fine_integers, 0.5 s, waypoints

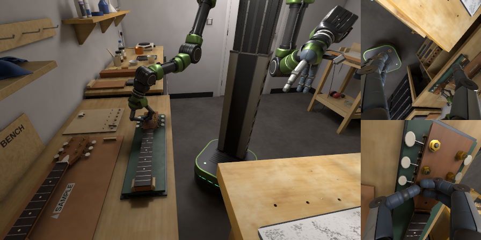R 643 -257 51, -13 7 -99, -87 46 14, 2, tips 0 -10 129, 12 7 130, -12 10 131. L 441 323 299, 27 -9 -96, 91 -31 29, 126, tips 0 75 145, 12 -74 147, -12 -74 147. Base. Camera 1137 335 557, -67 -49 -56, -58 81 -2
64255,-25727,5143,15770,-26253,-1900,171,0,-1007,12907,1151,716,12979,-1152,1031,13077,44066,32339,29854,23489,16869,2465,12610,0,7518,14543,1151,-7409,14653,-1151,-7408,14653,0,0,0

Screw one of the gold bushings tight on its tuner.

64046,-25001,5046,-1967,-31345,-2152,46,0,-597,12692,1152,515,12840,-1151,585,12890,44054,32348,29855,23494,16874,2454,12610,0,7519,14542,1151,-7410,14652,-1152,-7410,14652,-7,4,1
